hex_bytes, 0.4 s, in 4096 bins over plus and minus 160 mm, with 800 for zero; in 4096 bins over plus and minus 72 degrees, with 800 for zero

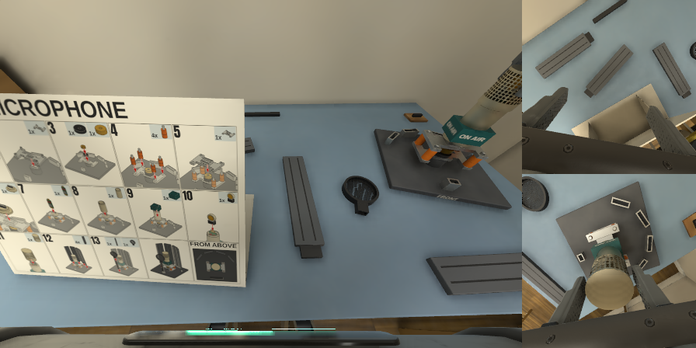R 472 135 333, 0 100 0, 38 0 92, 63. L -196 2 347, 18 97 18, 70 0 -71, 110. Base. Head 0 50. Camera 363, 0 77 64, 100 0 0

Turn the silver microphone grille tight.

8008008008018002B26DC800800800800800800000800800800800800
